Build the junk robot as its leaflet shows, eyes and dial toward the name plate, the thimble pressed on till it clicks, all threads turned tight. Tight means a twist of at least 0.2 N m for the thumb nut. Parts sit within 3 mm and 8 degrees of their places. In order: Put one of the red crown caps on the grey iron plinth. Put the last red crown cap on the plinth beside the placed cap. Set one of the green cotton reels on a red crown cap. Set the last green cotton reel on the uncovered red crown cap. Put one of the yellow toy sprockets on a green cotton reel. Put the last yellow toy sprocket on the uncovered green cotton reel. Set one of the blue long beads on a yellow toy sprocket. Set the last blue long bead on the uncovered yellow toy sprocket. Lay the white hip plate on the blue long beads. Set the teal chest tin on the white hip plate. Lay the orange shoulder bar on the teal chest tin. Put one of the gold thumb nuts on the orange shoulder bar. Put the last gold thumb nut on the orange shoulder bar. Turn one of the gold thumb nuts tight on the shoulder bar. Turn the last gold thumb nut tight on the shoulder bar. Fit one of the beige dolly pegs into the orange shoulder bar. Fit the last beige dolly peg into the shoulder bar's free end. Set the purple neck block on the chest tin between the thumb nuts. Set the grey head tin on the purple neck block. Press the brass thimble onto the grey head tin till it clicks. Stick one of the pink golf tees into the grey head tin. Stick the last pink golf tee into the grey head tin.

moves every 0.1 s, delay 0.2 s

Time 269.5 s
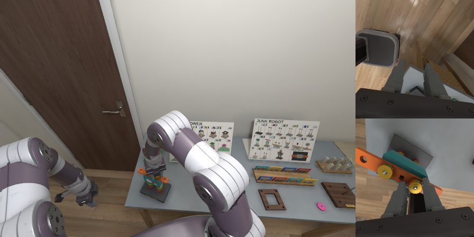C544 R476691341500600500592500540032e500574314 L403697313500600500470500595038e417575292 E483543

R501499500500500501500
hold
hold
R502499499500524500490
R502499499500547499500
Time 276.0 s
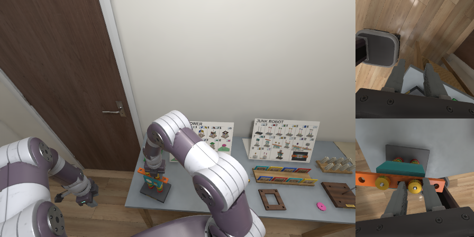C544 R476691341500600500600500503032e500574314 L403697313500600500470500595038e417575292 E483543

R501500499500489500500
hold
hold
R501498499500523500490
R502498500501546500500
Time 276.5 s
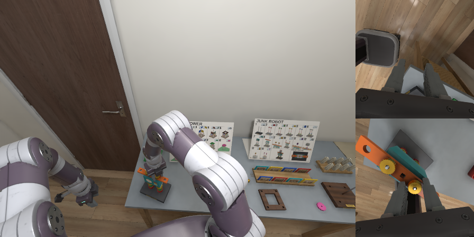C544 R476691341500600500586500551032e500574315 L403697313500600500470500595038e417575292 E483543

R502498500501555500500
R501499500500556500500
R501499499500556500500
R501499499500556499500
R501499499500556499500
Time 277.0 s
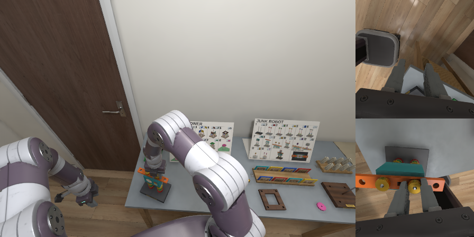C544 R476691341500600500598500478025e500574315 L403697313500600500470500595038e417575292 E483543

R501499500501556499500
R501499500501555500500
R501499499500556500500
R501499500500556500500
R501499500500556500500
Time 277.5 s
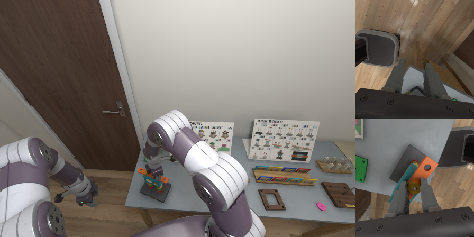C544 R476691341500600500530500404025e500574315 L403697313500600500470500595038e417575292 E483543

R501499500500555500500
R501499500500556500500
R501499500501556500500
R501499500501556499500
R501499500500555500500
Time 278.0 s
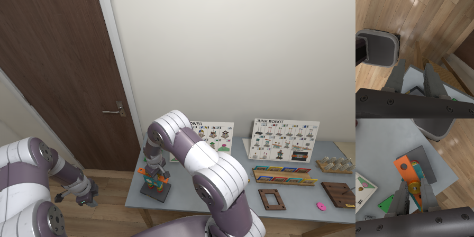C544 R476691341500600499432500427025e500574315 L403697313500600500470500595038e417575292 E483543

R501499500500555500500
R501499500501556500500
R501499500501556500500
R501499500500556500500
R502499500500555500500e502503498 Le500500501
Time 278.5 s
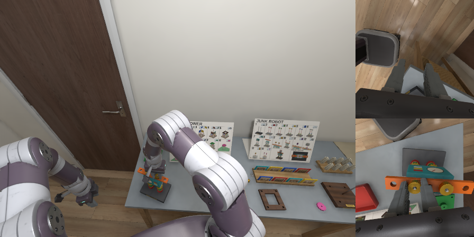C544 R476691341500600500402500522025e500574315 L403697313500600500470500595038e417575292 E483543

R502499500501555499500
R502499500501556499500
R501499500501556500500
R501499500500556500500
R501499500500555500500
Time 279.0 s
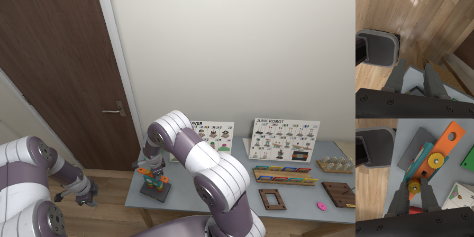C544 R476690341500600500470500595025e500574314 L403697313500600500470500595038e417574292 E483543

R501499500501552500500
R501499500501532500500
R501499500501512500500
R501499500500502500500
hold
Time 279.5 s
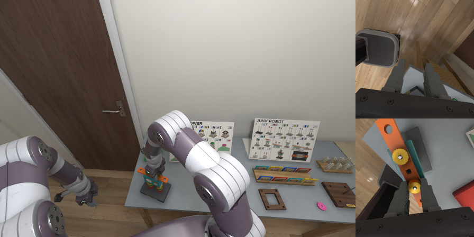C544 R476690341500600500556500583025e500574314 L403697313500600500470500595038e417575292 E483543

hold
R501499499501476500508
R501499499500453500500
R501500499500445500500
R501500499500445501500
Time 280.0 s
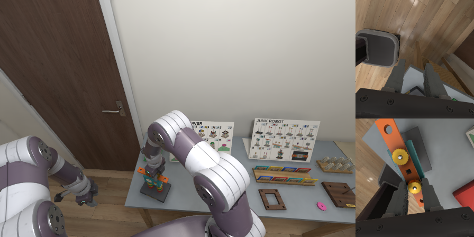C544 R476690341500600500547500589033e500574314 L403697313500600500470500595038e417575292 E483543

R501499498500445501500
R502499499500445500500
R502499499499444500500
R501499499499444500500
R501499500500445501500
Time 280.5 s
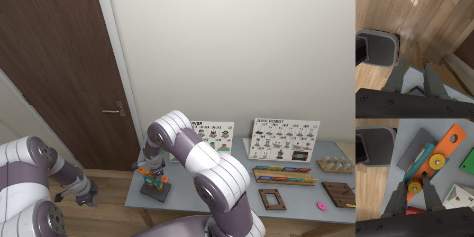C544 R476690341500600501448500585033e500573314 L403697313500600500470500595038e417575292 E483543

R501500499500445501500
R501500499500445500500
R501499499500444500500
R501499499499444500500
R501499499499445500500
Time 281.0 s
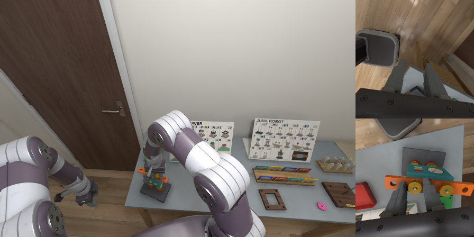C544 R476690341500600500400500497033e500574314 L403697313500600500470500595038e417575292 E483543

R501499500500445501500
R501499500500445501500
R501499499500445500500
R501499499500444500500
R501499499500444501500
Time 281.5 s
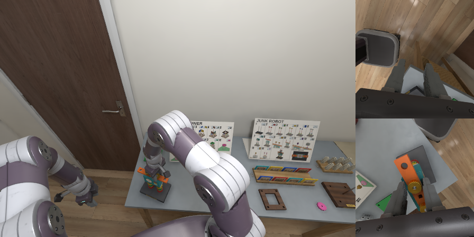C544 R476690341500600500452500412033e500574314 L403697313500600500470500595038e417575292 E483543

R501500499500445501500
R501500500500445500500
R501499500500445500500
R501499499500445501500
R501499499500444501500
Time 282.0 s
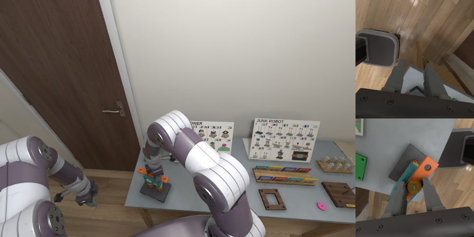C544 R476690341500600500552500414033e500574314 L403697313500600500470500595038e417575292 E483543

R501499499500444500500
R501499499500444500500
R501499500500445501500
R501499500500449501500
R501499499500468500500
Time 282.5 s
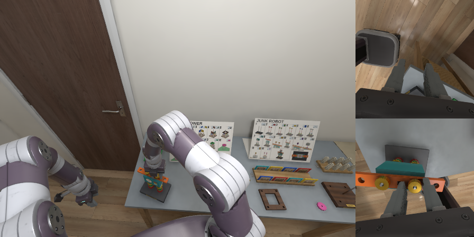C544 R476690341501600500600499502033e500574314 L403697313500600500470500595038e417575292 E483543

R501499499500488500500
hold
hold
R502500499500524500489
R502500499500547500500
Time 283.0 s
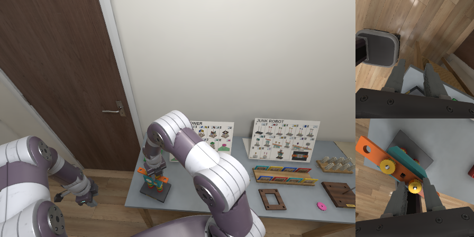C544 R476690341500600500587500550033e500574314 L403697313500600500470500595038e417575292 E483543

R501500499500555500500
R501500499500556500500
R501500499500556499500
R501500499500555499500
R501500499500555500500
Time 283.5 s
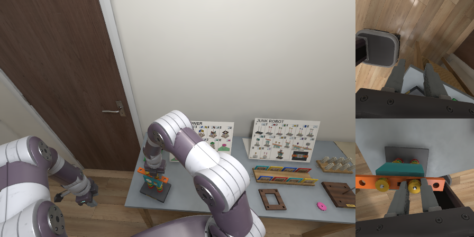C544 R476690341500600500597500476025e500574314 L403697313500600500470500595038e416575292 E483543

R501500499500556500500
R501500499500556499500
R501500499500555499500
R501500499500555500500
R501500499501556500500
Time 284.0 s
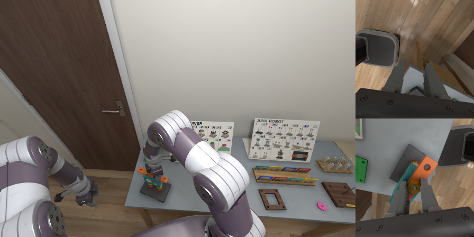C544 R476690341500600500528500404025e500574314 L403697313500600500470500595038e416575292 E483543

R501500499500556500500
R501500499500556500500
R501500499500556500500
R501500499500555500500
R501500499500555500500
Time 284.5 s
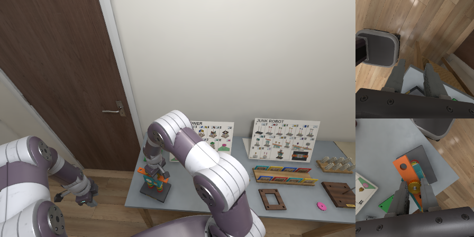C544 R476690341500600500431500428025e500574314 L403697313500600500470500595038e417575292 E483543

R501500499500556499500
R501500499500556499500
R501500499501555500500
R501500499501555500500
R501500499500556500500
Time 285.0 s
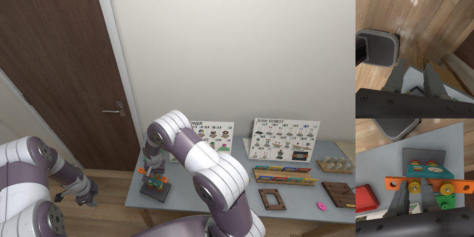C544 R476690341500600500403501524025e500574314 L403697313500600500470500595038e417575292 E483543

R501500499500556500500
R501500499500555500500
R501500499500555500500
R501500499500556500500
R501500499500556499500
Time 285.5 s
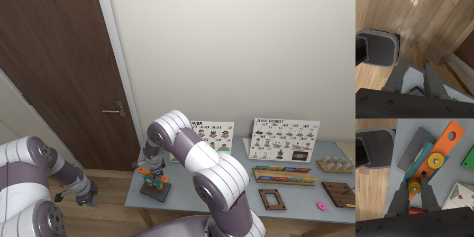C544 R476690341500600500471500596025e500574314 L403697313500600500470500595038e417575292 E483543

R501500499500552499500
R501500499501532500500
R501500499501511500500
R501500499500502500500
hold
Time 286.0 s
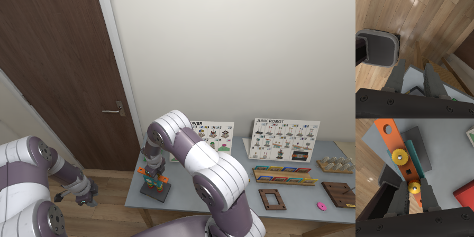C544 R476691341500600500557500582025e500574314 L403697313500600500470500595038e417575292 E483543

hold
R501500499500476500510
R501500499500452500507
R501499499500444501500
R501499500499443501500
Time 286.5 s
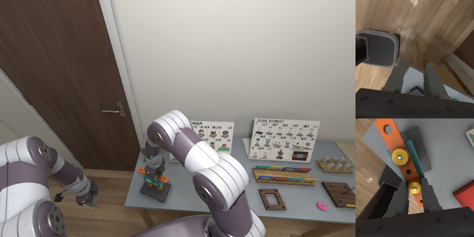C544 R476691341500600500547500588035e500574314 L403697313500600500470500595038e417575292 E483543

R501499500499443500500
R501499499500443500500
R501499499500443501500
R501499499500443501500
R501499499500443501500
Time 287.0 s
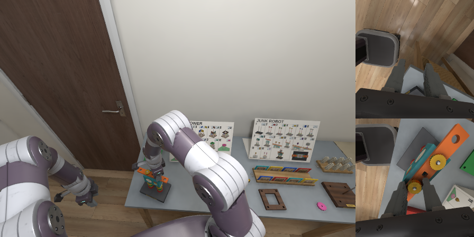C544 R476691341500600500445500584032e500574314 L403697313500600500470500595038e417575292 E483543

R501499499500443500500
R501500500500443500500
R501500500499443500500
R502499499499443500500
R501499499500443501500
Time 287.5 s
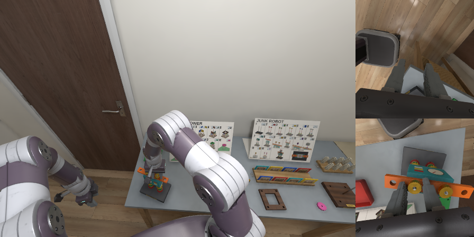C544 R476691341500600500400500492032e500574314 L403697313500600500470500595038e417575292 E483543

R501499499500443501500
R501499499500443500500
R501499500500443500500
R501499500500443500500
R501499499500443501500
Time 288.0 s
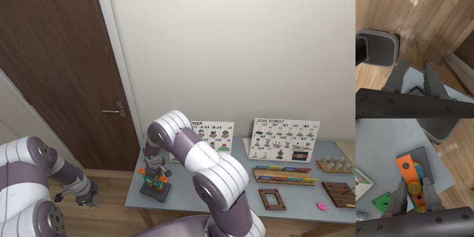C544 R476691341500600500460500409032e500574314 L403697313500600500470500595038e416575292 E483543

R501500499500444501500
R502500499500444500500
R501499499500443500500
R501499499500443501500
R501499500500443501500
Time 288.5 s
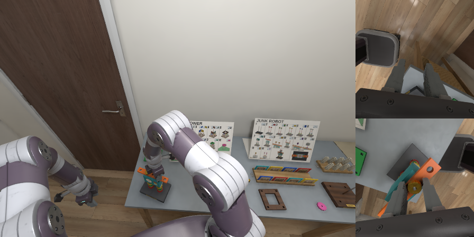C544 R476691341500600500560500420032e500574314 L403697313500600500470500595038e417575292 E483543

R501499500500443500500
R501499499500447500500
R501499499500467500500
R501499499500488500500
hold
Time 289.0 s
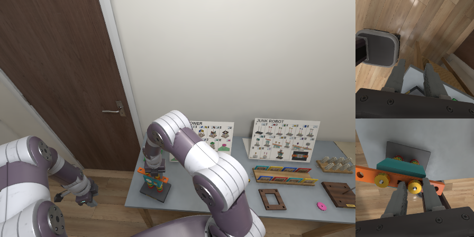C544 R476691341500600500599500513032e500574314 L403697313500600500470500595038e417575292 E483543

hold
R501500499500524500468
R501499499500548500500
R501499499500556500500
R501499499501557500500
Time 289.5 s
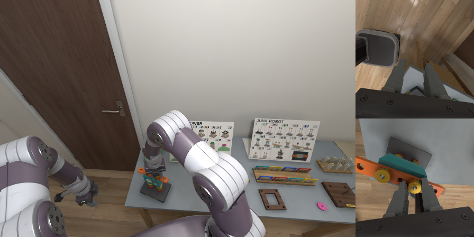C544 R476691341501600500599499511025e500574314 L403697313500600500470500595038e417575292 E483543

R501499499501557500500
R501499499500556500500
R501499499500556500500
R501499499500556500500
R502499499500557500500
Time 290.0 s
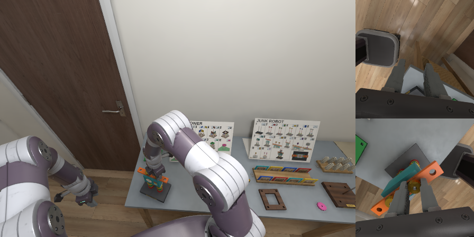C544 R476691341500600500558500418024e500574314 L403697313500600500470500595038e417575292 E483543

R502499499500557499500
R502499499500556499500
R501499499500556500500
R501499499500557500500
R501499499500553500500
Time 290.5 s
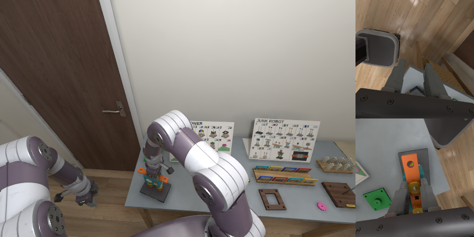C544 R476691341500600500457500410024e500574314 L403697313500600500470500595038e417575292 E483543

R501500499500533500500
R501500499500512500500
hold
hold
R501500499500525500500
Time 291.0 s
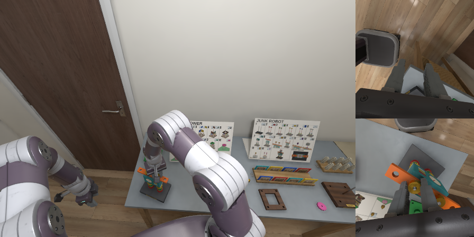C544 R476691341500600500409500459024e500574315 L403697313500600500470500595038e417575292 E483543

R501500499500549500500
R501499499501558500500
R501499500501558499500
R501499500500558499500
R501499499500555500500
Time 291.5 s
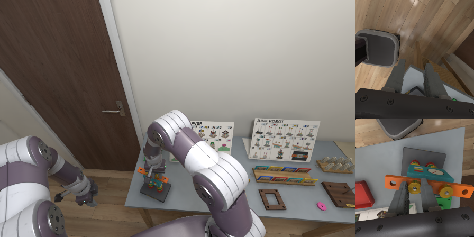C544 R476691341500600500401500515025e500574315 L403697313500600500470500595038e417575292 E483543

R501499499501534500500
R502499499500512500500
hold
R501499499500501500500
hold
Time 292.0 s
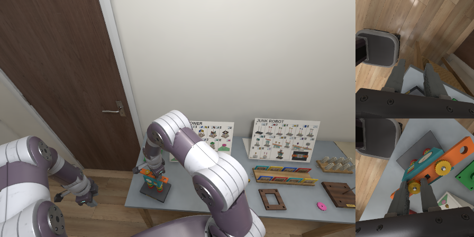C544 R476691341500600500437500577024e500574314 L403697313500600500470500595038e417575292 E483543

hold
R501499499500500500513
hold
hold
hold
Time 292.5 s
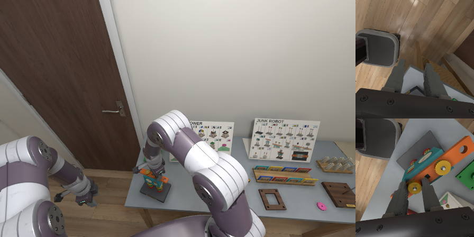C544 R476691341500600500437500578037e500574314 L403697313500600500470500595038e417575292 E483543

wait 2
R502492499 L491502494500494500500
R503484500 L480506488500487500500
R512476502500498500500 L468510481500480500500
R524474504500496500500 L459513477500475501500
R538485507500494500500 L456514475500473501500
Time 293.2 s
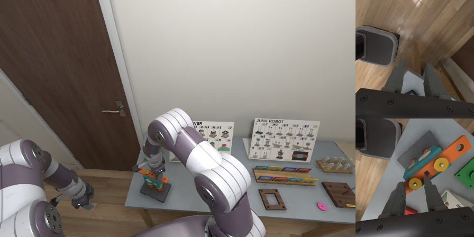C544 R477686341500600500437500578037e501571313 L396699310501600500457500591038e413576291 E483543

R550499509500493500500 L456514474500473501500
R555508510500492500500 L456514475499473501500
R555511510500491500500 L455514475499472501500
R554511510500491499500 L454514474500472501500
R554512509500492499500 L454514474500472501500
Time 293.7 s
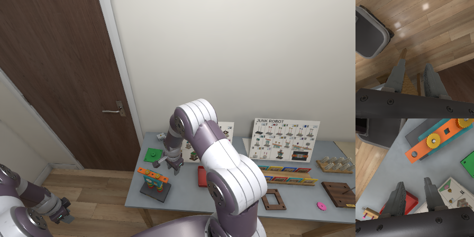C544 R500683346499600500428499569037e514565316 L372707297501600500419501559038e396585281 E483543

R554512509500492499500 L454514474499472501500
R554512509501492500500 L456513476499474501500
R555513510501492500500 L464510480500478502500
R555513510500492499500 L475507485500484502500
R555513510500492499500 L487503492499492501500
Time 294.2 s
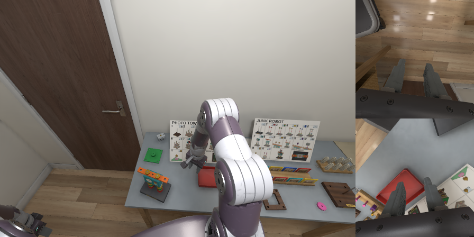C544 R529690352499600500418499557037e532568324 L348715283501600500401501512038e383598270 E483543

R554513510501492499500
R554513510501491499500 L500499500500500501500
R555513510500491499500
R555512510500492499500
R554512510501492499500
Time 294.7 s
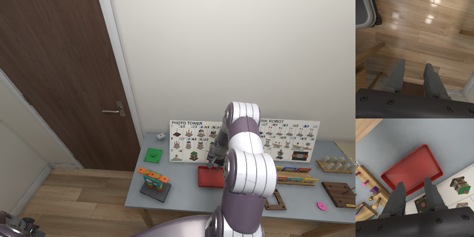C544 R557697358499600500410499544037e550576329 L342716280500600500400500501038e380602266 E483543

R554513510501492499500
R554513510500492499500
R554513510500492499500
R552513510501492499500
R543510508501493499500
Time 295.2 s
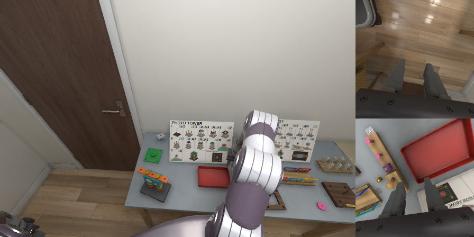C544 R586704364499600499405499530037e569586331 L342716280500600500400500501038e380602266 E483543

R532507505501495499500
R517504502
R506501500500499499500
hold
hold
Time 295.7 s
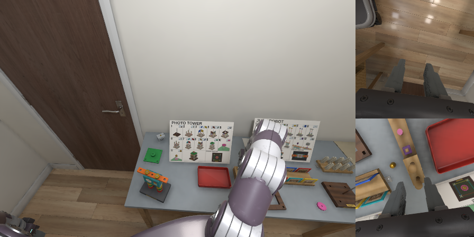C544 R602708367499600500402499522037e579596331 L342716280500600500400500501038e379602266 E483543

R500503495
R499508491
R499511489
R499513488
R499513490
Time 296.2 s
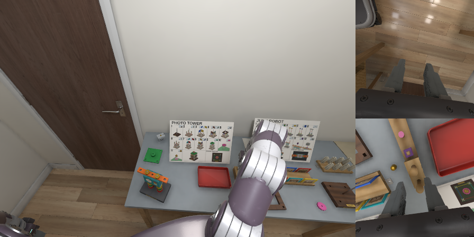C544 R602710365500600500402500521037e580597331 L342716280500600500400500501038e379602266 E483543

R500512493
R500510495
R500507497
hold
hold
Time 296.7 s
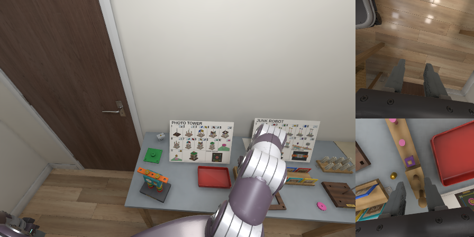C544 R601717361500600499402500521037e581601330 L342716280500600500400500501038e379602266 E483543

hold
R499500500
hold
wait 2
R500499499500500500473
hold
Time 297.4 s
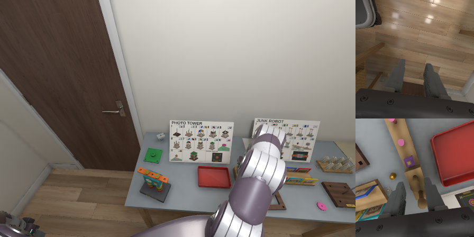C544 R601717361500600500402500521037e581602330 L342716280500600500400500501038e379602266 E483543

hold
R500500499
hold
R500500499501500500492
hold
hold
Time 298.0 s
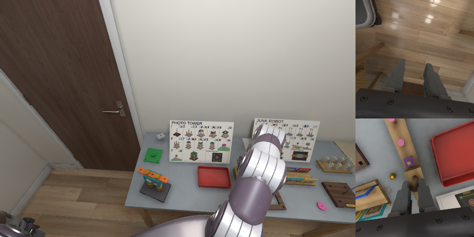C544 R601717361500600500402500521017e581602331 L342716280500600500400500501038e379602266 E483543

hold
R501493499
R501485499
R500476500
R500469499
